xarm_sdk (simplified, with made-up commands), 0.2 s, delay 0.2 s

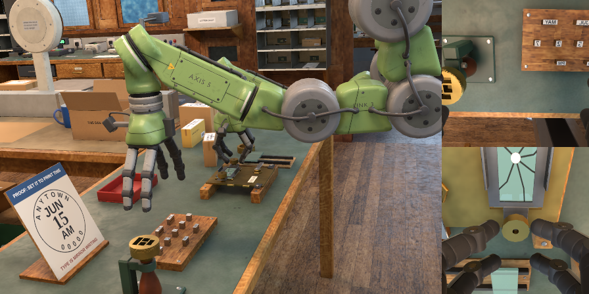R 505 -245 66, 1 -22 -97, 100 5 0, 28, tips 18 -22 147, 18 22 147, -18 22 146, -18 -22 146. L 483 285 185, 0 0 -100, 0 -100 0, 126, tips 18 74 147, 18 -74 147, -18 -74 147, -18 74 147. Base. Camera 54 1066 535, 34 -89 -30, -94 -33 -7
right.set_servo_cartesian([505.1, -245.3, 65.6, -179.7, 12.9, 92.7])
right.set_gripper_position(186)
right.move_thumb(18.5, -21.6, 146.7)
right.move_index(18.4, 22.0, 146.6)
right.move_middle(-18.4, 21.5, 146.3)
right.move_ring(-18.4, -22.2, 146.2)
left.set_servo_cartesian([483.4, 284.7, 184.9, -180.0, 0.1, 0.0])
left.set_gripper_position(850)
left.move_thumb(18.4, 74.0, 146.6)
left.move_index(18.4, -74.1, 146.5)
left.move_middle(-18.4, -74.1, 146.5)
left.move_ring(-18.4, 74.1, 146.5)
base.move(0.0, 0.0, 0.0)

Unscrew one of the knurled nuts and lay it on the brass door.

right.set_servo_cartesian([493.5, -240.5, 65.5, -180.1, 13.2, 44.3])
right.move_index(18.4, 21.9, 146.7)
right.move_middle(-18.4, 20.9, 146.5)
right.move_ring(-18.4, -22.2, 146.1)
left.set_servo_cartesian([483.3, 284.8, 185.1, -179.9, 0.0, 0.0])
